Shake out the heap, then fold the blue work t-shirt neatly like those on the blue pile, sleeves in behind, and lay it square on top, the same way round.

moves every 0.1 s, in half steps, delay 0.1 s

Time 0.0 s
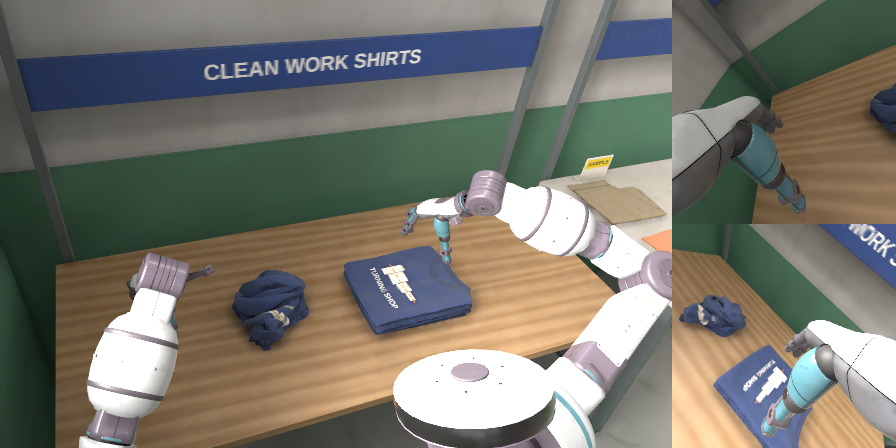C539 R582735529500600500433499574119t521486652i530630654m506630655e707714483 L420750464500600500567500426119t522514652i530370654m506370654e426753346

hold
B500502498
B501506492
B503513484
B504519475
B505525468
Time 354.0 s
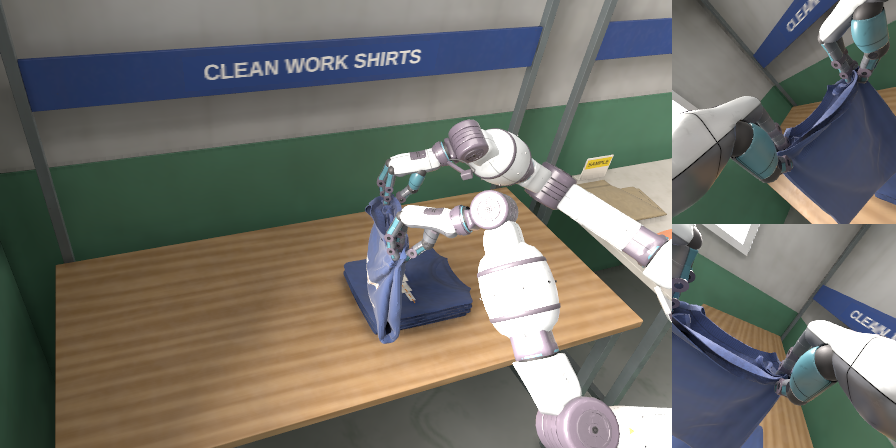C539 R556712545469595500405469498000t521541653i529561654m506556653e683727597 L558712490469595500589529465000t520460652i530440654m507440654e639731395

B484475518
B485477517
B485479516
B486480515
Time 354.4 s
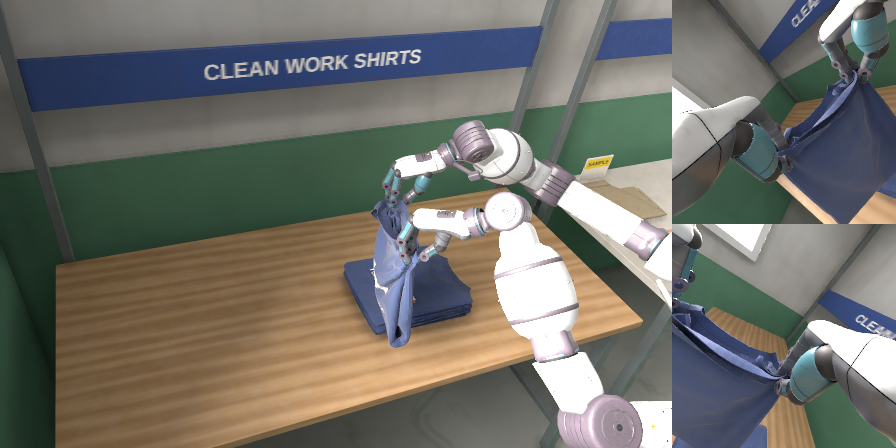C539 R559712543469595498405469493000t521541653i529561654m506556653e683727601 L564712488469595498591529469000t520460652i530440654m507440654e650731397

B488482514
B489483512
B490485511
B491487510
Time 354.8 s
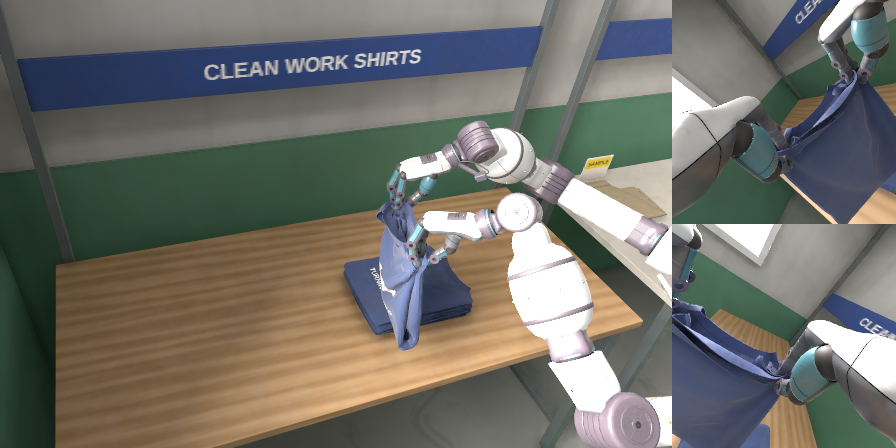C539 R562712540469595497406469489000t521541653i529561654m506556653e683727604 L569712486469595497592529473000t520459652i530440654m507440654e659731398

B493489509
B494490507
B494492506
B495494504
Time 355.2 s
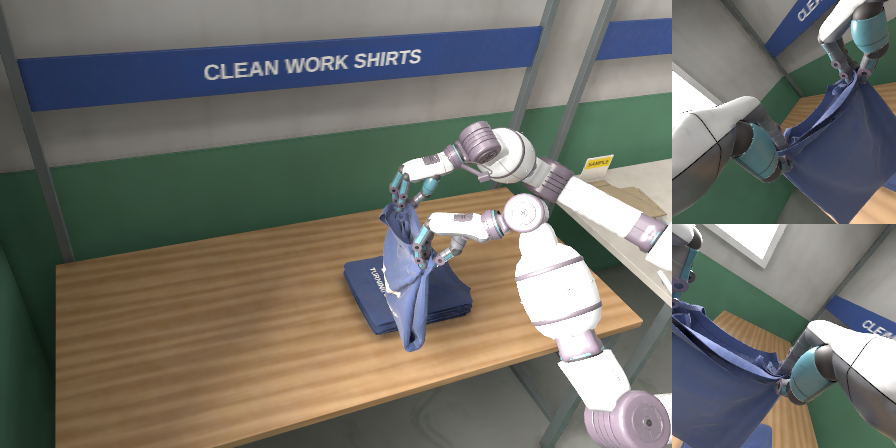C539 R564712539469595496406469487000t521541653i529561654m506556653e683727605 L572712485469595496592529475000t520459652i530440654m507440654e664731400

B497496503
B499497502
hold
hold
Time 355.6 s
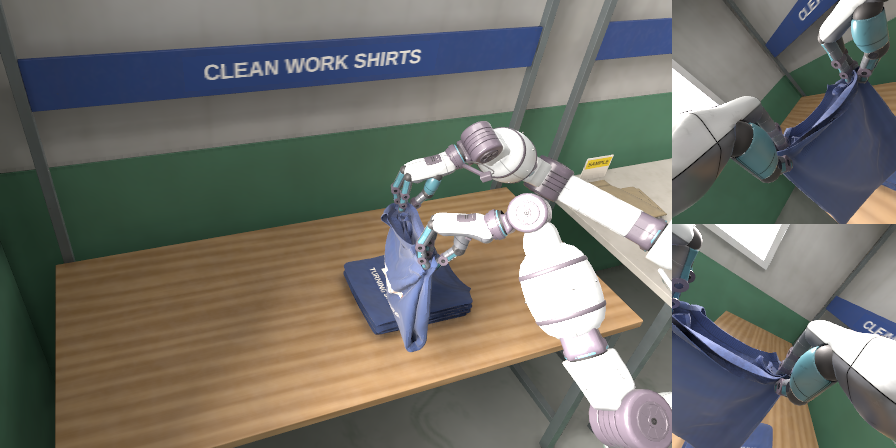C539 R565712539469595496406469486000t521541653i529561654m506556653e684727606 L574712484469595496593529476000t520459652i530440654m507440654e666731400

hold
hold
hold
hold
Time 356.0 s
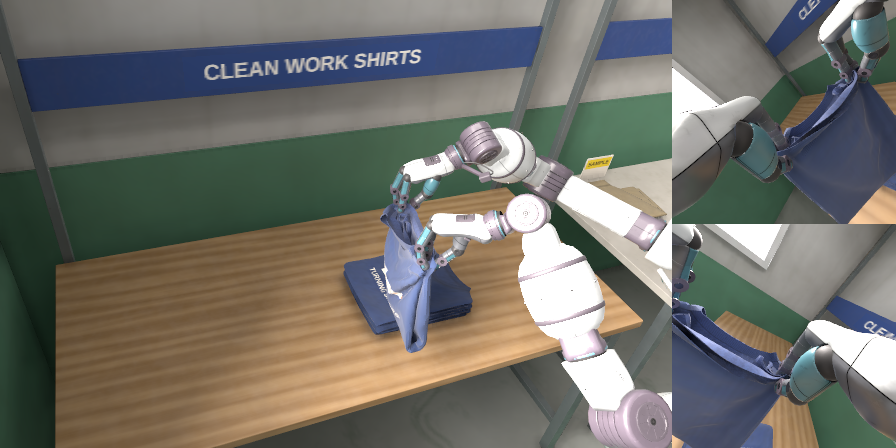C539 R564712539469595496406469486000t521541653i529561654m506556653e683727606 L573712484469595496593529476000t520459652i530440654m507440654e666731400

hold
hold
hold
hold
